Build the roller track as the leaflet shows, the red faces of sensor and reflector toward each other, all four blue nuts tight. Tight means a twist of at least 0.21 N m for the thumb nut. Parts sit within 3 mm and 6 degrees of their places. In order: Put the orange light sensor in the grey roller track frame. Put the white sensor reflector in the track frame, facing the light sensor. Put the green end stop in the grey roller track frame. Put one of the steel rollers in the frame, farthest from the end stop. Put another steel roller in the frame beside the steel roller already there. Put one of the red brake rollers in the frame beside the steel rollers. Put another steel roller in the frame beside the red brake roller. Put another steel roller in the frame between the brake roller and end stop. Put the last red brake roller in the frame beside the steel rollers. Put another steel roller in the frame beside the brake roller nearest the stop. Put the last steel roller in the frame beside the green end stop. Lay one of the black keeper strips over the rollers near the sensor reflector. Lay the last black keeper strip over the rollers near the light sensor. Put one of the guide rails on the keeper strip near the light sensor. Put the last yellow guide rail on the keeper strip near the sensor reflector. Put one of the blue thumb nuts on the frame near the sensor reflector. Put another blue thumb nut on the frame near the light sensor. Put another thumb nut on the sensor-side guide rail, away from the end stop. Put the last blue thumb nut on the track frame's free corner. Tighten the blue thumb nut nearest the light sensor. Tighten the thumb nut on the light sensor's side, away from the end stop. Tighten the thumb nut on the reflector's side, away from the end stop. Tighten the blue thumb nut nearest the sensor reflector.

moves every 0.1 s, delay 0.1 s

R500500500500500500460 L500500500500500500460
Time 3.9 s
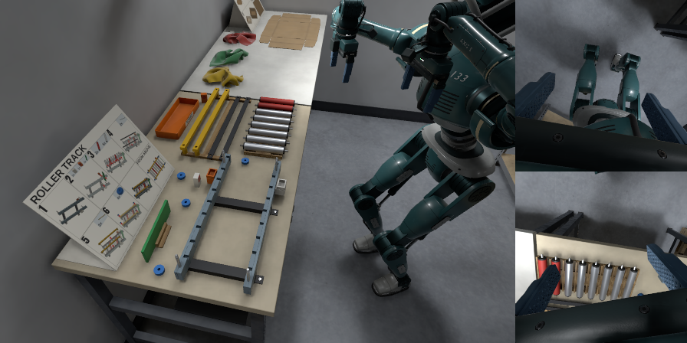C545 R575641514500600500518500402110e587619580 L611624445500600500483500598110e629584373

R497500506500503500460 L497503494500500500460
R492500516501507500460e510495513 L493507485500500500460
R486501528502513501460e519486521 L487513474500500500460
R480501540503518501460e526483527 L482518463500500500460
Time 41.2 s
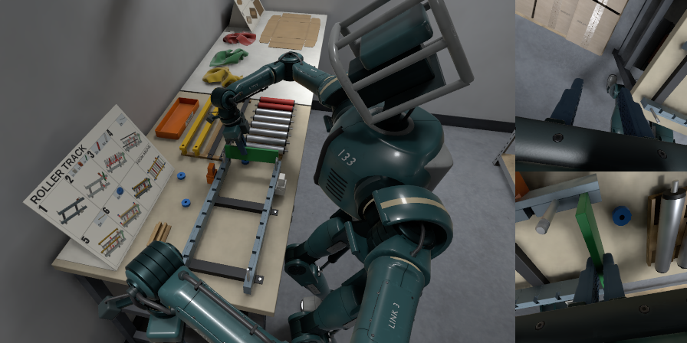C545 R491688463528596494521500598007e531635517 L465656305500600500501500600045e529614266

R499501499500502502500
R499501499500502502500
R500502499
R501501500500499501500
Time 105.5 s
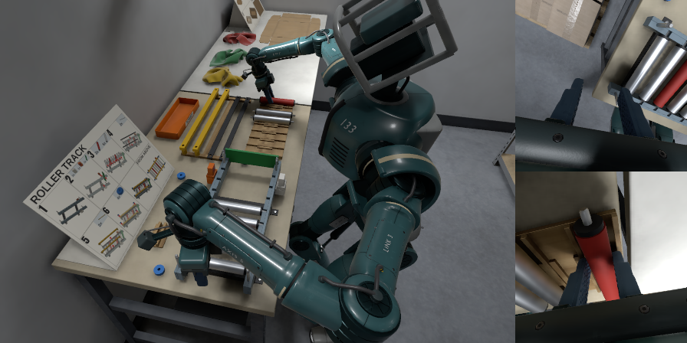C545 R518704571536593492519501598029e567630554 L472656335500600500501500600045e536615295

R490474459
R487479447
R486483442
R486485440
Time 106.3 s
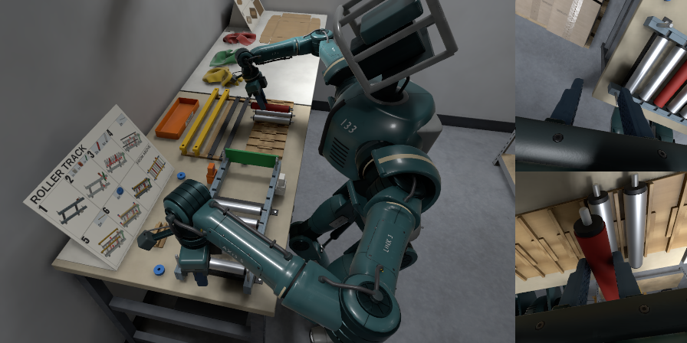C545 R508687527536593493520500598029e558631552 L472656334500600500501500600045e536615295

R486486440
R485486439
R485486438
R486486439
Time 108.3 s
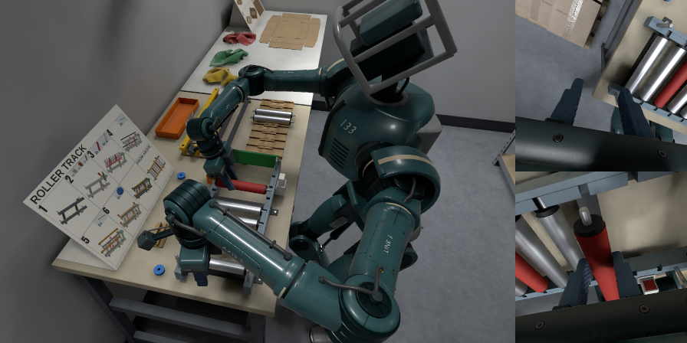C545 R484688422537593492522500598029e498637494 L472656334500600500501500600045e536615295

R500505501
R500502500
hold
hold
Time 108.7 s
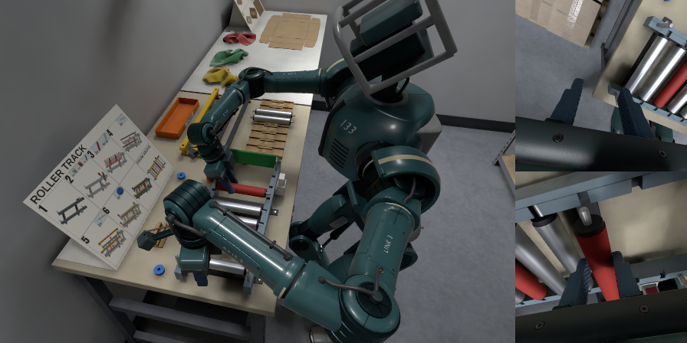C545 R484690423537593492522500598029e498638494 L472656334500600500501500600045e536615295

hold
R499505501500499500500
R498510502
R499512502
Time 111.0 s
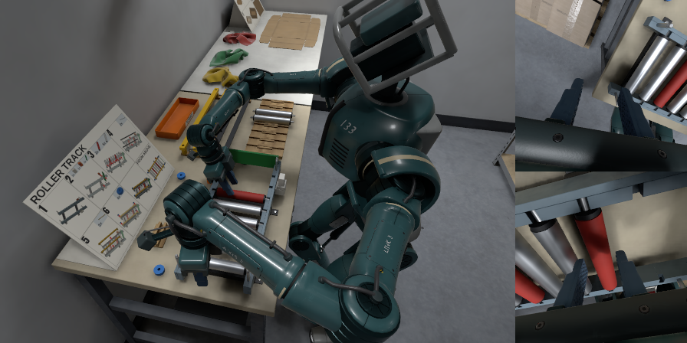C545 R483687424537593492520500598037e498636495 L472656334500600500501500600045e536615295

R507463535
R510477547
R512492554
R512502557500500499500
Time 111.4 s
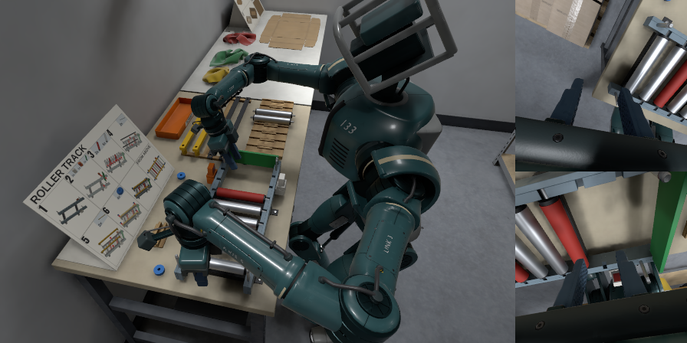C545 R487676443536593492520500598037e504631512 L472656334500600500501500600045e536615295

R512507558
R512508557
R513509558
R513509558
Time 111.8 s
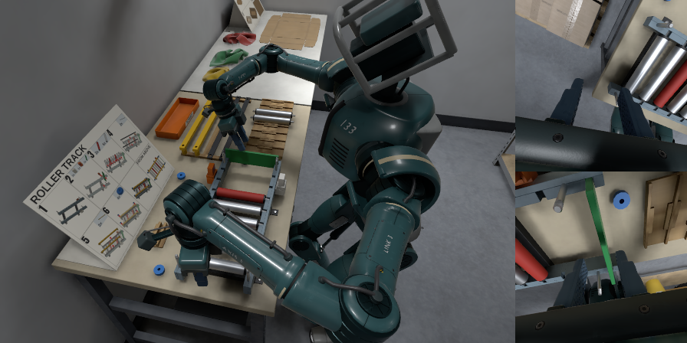C545 R493679468536593492521500598037e518633531 L472656334500600500501500600045e536615295

R512509558
R512508558
R513508558e541496526
R512508558e540495522
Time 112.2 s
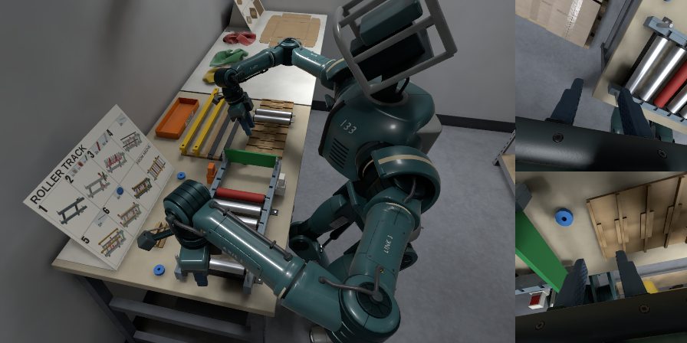C545 R498683493536593492521500598037e536632545 L472656334500600500501500600045e536615295

R512508557e538495518
R512509557
R512508557
R512510555
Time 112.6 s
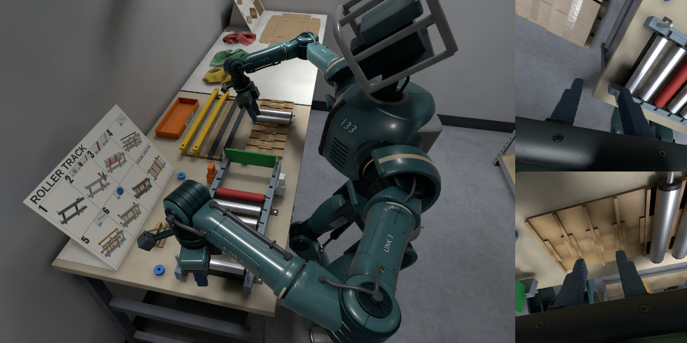C545 R503686514536593492520500598037e549631550 L472656334500600500501500600045e536615295

R511511550
R509512542
R507512530
R504512518
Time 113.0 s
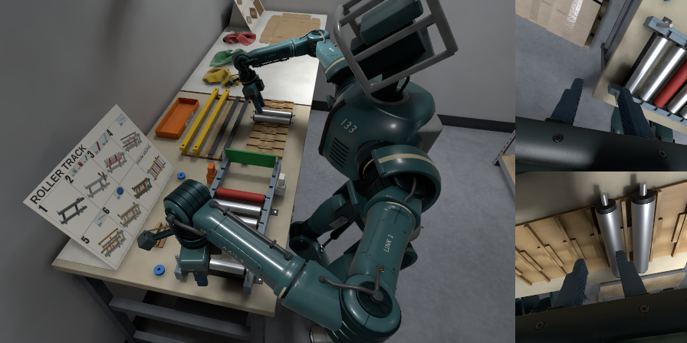C545 R508692535536593492520500598037e561630553 L472656334500600500501500600045e536615295

R501511508
R500508502
R500506500
R500503500
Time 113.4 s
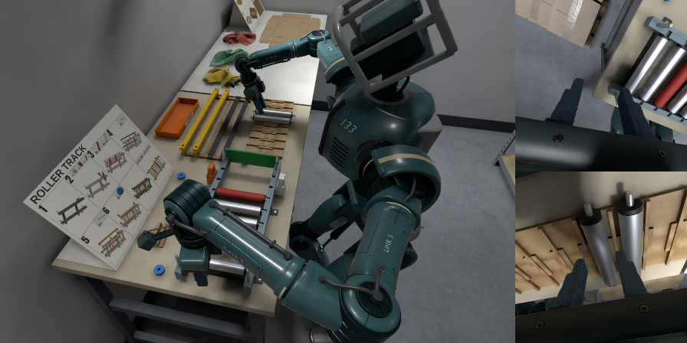C545 R508695537536593493520500598037e561630553 L472656334500600500501500600045e536615295

hold
hold
R503507499499499500500
R505515499
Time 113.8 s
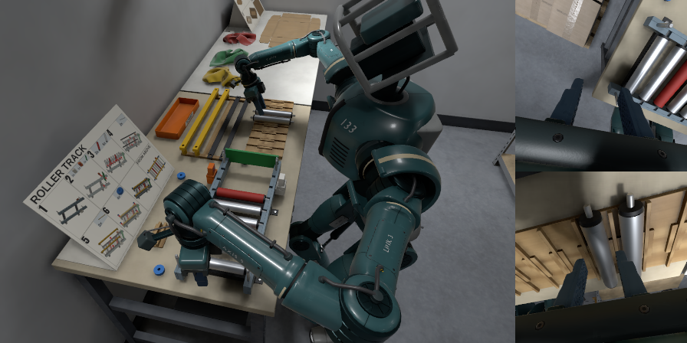C545 R508696537536593493520500598037e561630553 L472656334500600500501500600045e536615295

R507517499
R506515499
R505512499
R504509499
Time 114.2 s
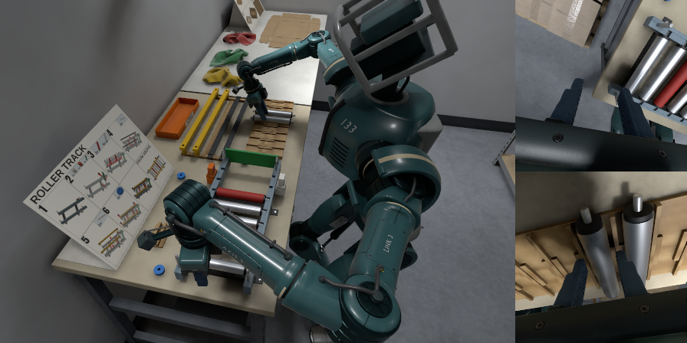C545 R511703537537593492520501598037e562631553 L472656334500600500501500600045e536615295

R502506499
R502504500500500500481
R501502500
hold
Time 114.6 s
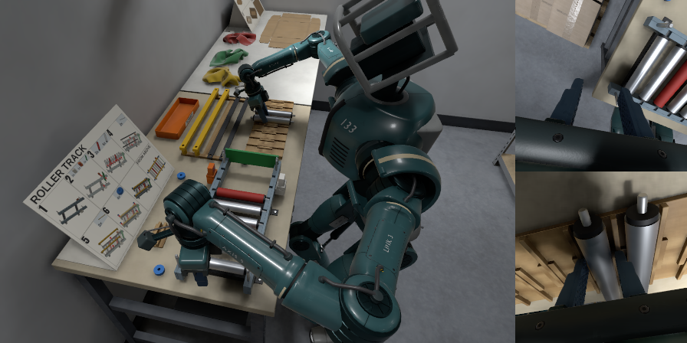C545 R512705536536593492520501598030e562631553 L472656334500600500501500600045e536615295

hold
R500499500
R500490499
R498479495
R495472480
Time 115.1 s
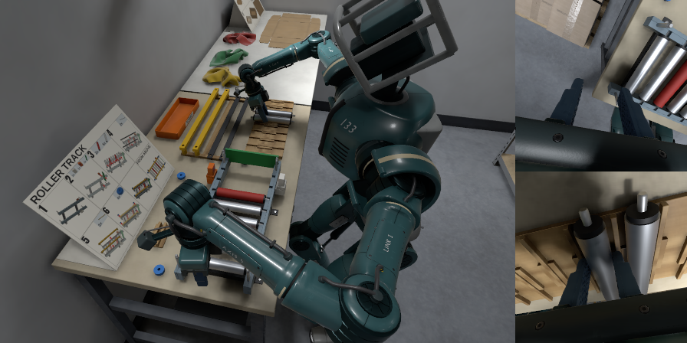C545 R512703536536593492520501598029e563631553 L472656335500600500501500600045e536615295

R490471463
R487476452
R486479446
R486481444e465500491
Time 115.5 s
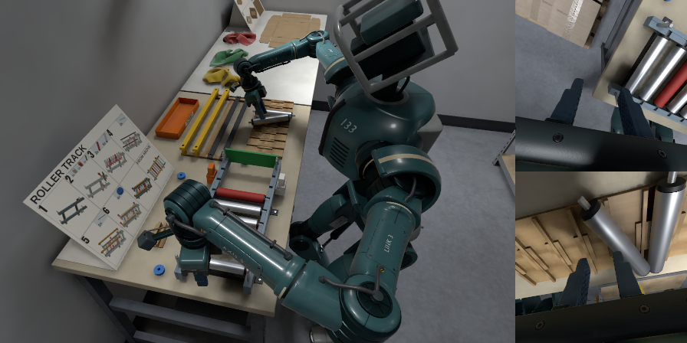C545 R507691520536593492519500598027e555632552 L472656334500600500501500600045e536615295

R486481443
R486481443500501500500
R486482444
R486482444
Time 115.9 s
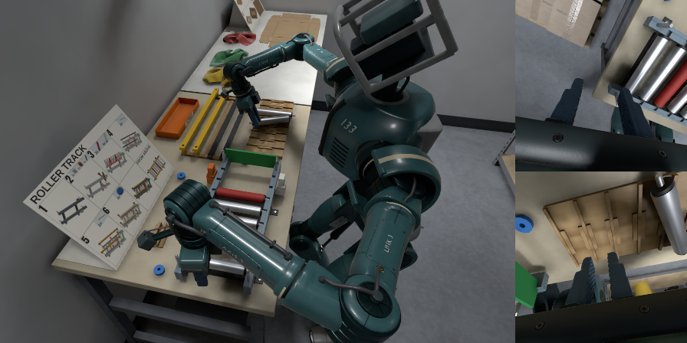C545 R501683496536593493520500598018e538632545 L472656334500600500501500600045e536615295

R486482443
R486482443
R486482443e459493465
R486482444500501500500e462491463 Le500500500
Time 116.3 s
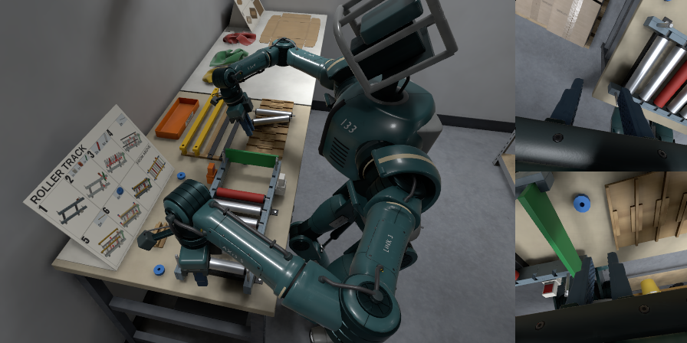C545 R496676474537593493520500598018e523631536 L472656334500600500501500600045e536615295

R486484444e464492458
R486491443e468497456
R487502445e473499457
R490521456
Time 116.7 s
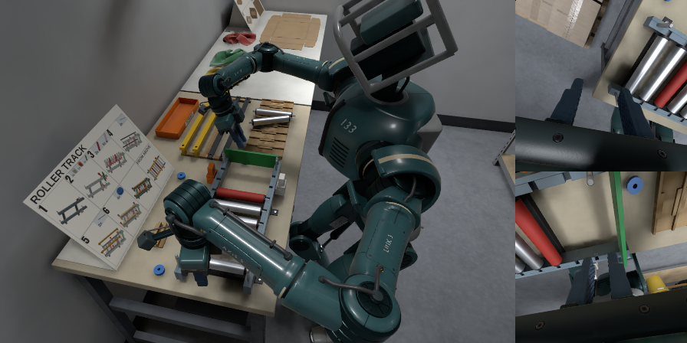C545 R489670447537593492521500598018e504628513 L472656334500600500501500600045e536615295

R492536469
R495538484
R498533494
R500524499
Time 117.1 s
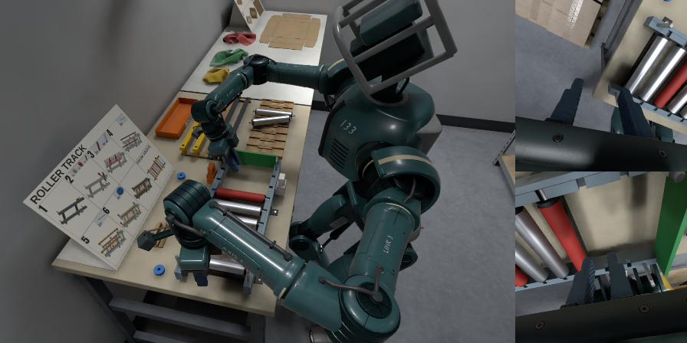C545 R486683435538592492521500598018e501635505 L472656334500600500501500600045e536615295

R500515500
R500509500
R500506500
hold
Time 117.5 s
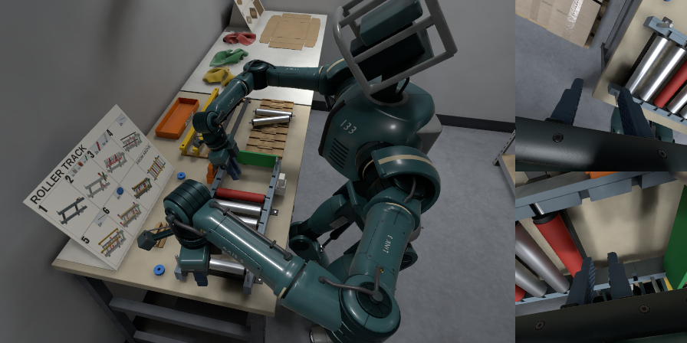C545 R486689435537592492521500598018e501637505 L472656334500600500501500600045e536615295

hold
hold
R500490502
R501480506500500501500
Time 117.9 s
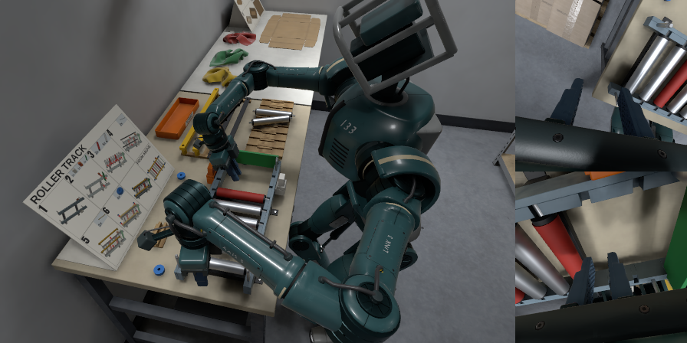C545 R486690435537592492521500598018e501637505 L472656334500600500501500600045e536615295

R504473517500498501500
R507472531500497501524
R511482544499495502500
R513493553499494503500
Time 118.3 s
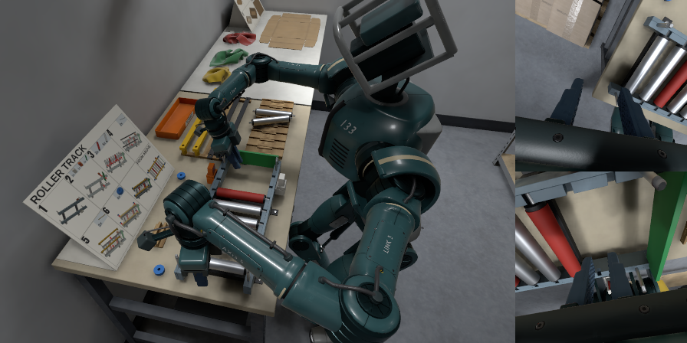C545 R488678445535593493518501598024e507631517 L472656334500600500501500600045e536615295

R514502556500493503500
R514506557500493503500
R514508556500493502500
R514508557500494502500
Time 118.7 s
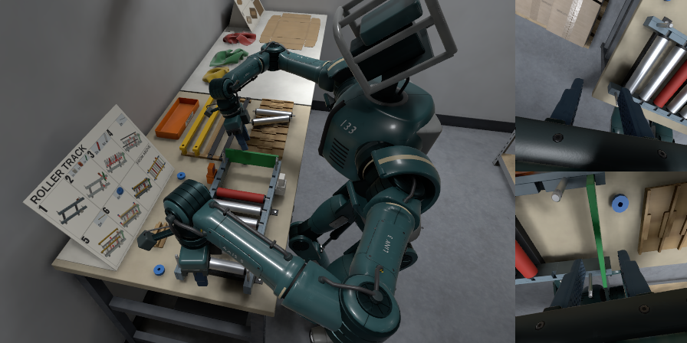C545 R494679466531595495509502600042e518632531 L472656334500600500501500600045e536615295

R514508557501494502500
R514509557501493503500
R514508557500493503500
R514508557500493503500
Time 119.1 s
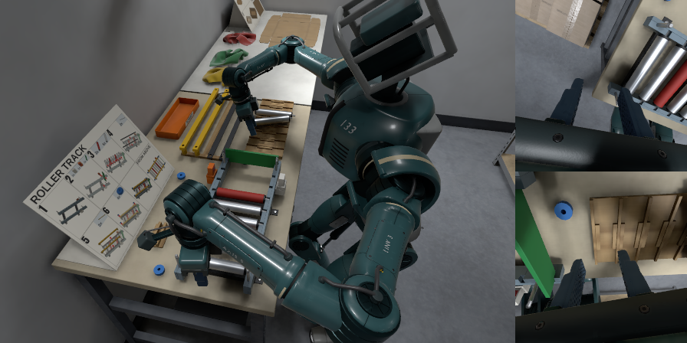C545 R501683493527596498498502600042e543631548 L472656334500600500501500600045e536615295

R514508556501493502500
R514509557501493502500
R513510553501494502500
R512512547501495502500
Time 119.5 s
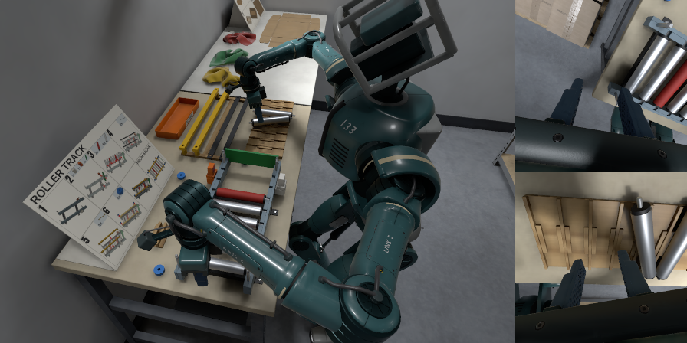C545 R506686514523597501489502599042e557630552 L472656334500600500501500600045e536615295

R510513535501496502500
R506512523501497501500
R503511512
R501509504500499500500
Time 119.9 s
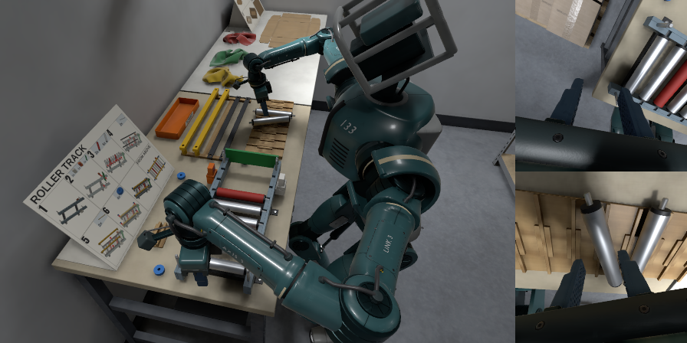C545 R510692530521598503483500598042e569629554 L472656334500600500501500600045e536615295

R500507501
R500504500
R500502500
hold
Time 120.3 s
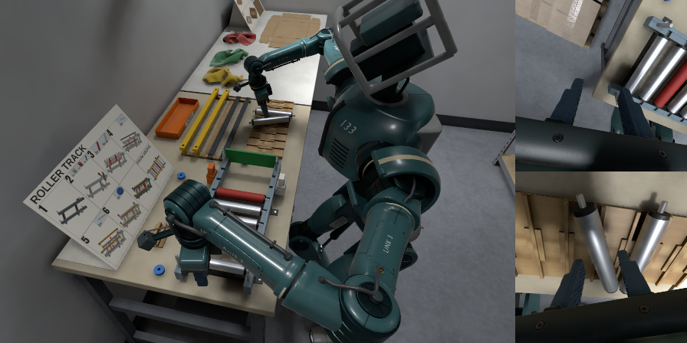C545 R511695531521598503482501598042e569629554 L472656334500600500501500600045e536615295

hold
R501506498500498502500
R502512497500497503500
R503516498
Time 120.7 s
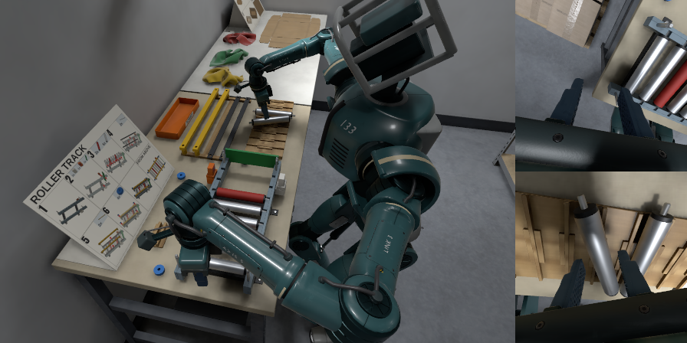C545 R511697530519598504480500598042e570629554 L472656334500600500501500600045e536615295

R503518500
R502516501
R502511501
R502507500501499500500
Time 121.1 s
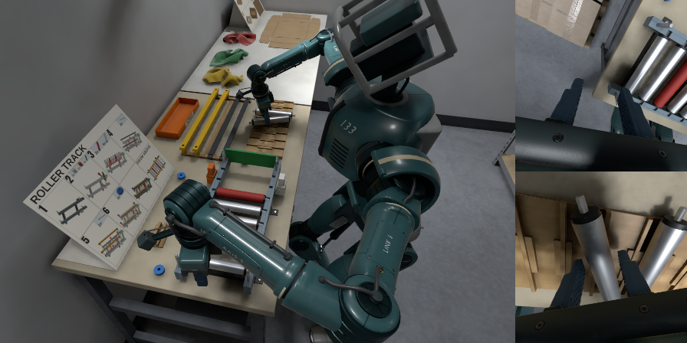C545 R512704530518598504480500598042e569629554 L472656334500600500501500600045e536615295

R501505500501499500476
R500502500500500500500
hold
hold
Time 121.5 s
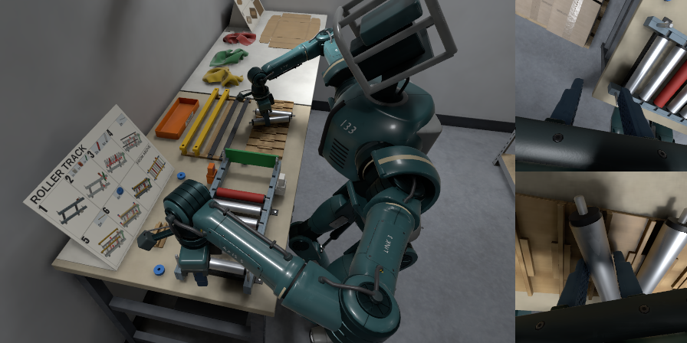C545 R512705530518598504479500598029e569629554 L472656334500600500501500600045e536615295

R500498500
R500489498
R499478493500501500500
R494472477500503500500
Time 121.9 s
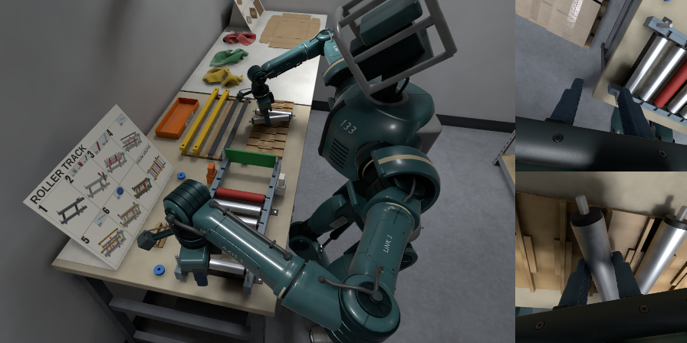C545 R512702530518598504479500598029e570629554 L472656334500600500501500600045e536615295

R489471460500505500500
R486474449500506500500e466503497
R485477443499507499500e457501493
R485480442499508499500
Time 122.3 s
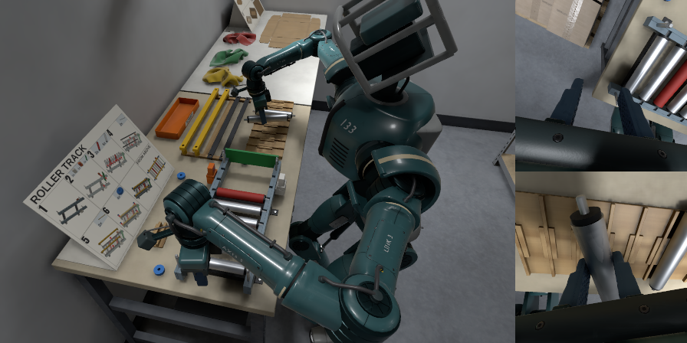C545 R508690512518598503487499599029e562630553 L472656334500600500501500600045e536615295

R485481440500508499500
R485481440500507500500
R485481440500507500500
R485481442500508499500e449496469
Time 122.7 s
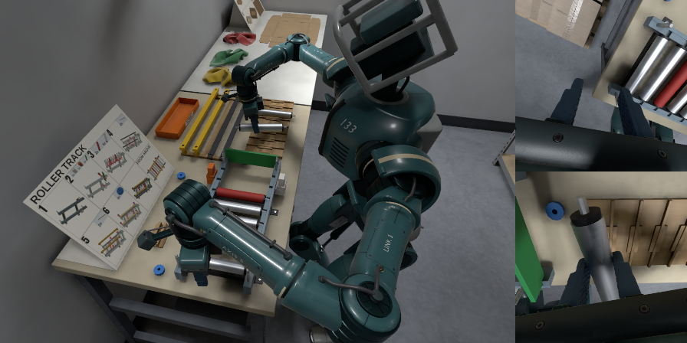C545 R501682487519598501498500600029e540631547 L472656334500600500501500600045e536615295

R485481441499508499500e452492466
R485481440499508500500e455494461
R486482440500508500500e458494458
R485487440500508500500e461494454
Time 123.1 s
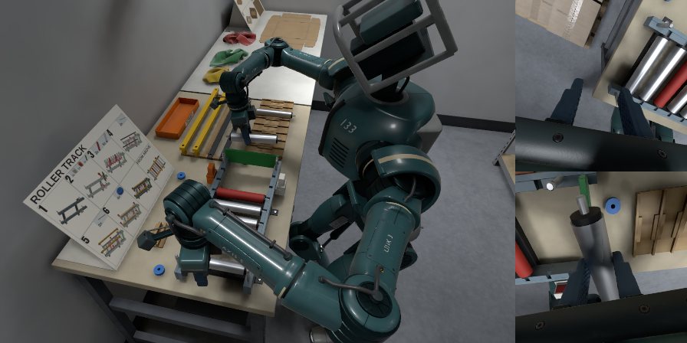C545 R495674462521598498510500600029e519629532 L472656334500600500501500600045e536615295

R485496442500507499500e466498453
R487515450499506500500e476505460
R490534462499505500500
R494540479500503500500
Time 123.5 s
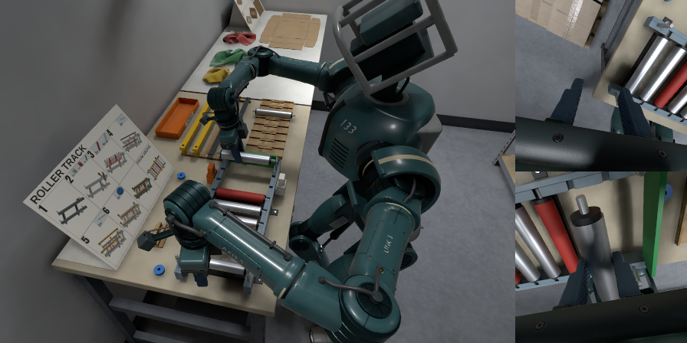C545 R488679437522598496521500598029e502630509 L472657334500600500501500600045e536615295

R497534492
R498526498
R499517500
R500510501
